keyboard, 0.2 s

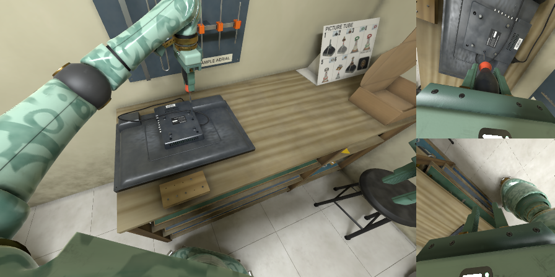R 370 296 101, -1 100 0, -20 -1 -98, 30. L -66 305 469, -3 100 1, -44 -2 90, 35. Base. Head 11 53. Camera 1263, 0 80 60, 100 0 0

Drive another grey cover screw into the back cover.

L> r6 q7 x35
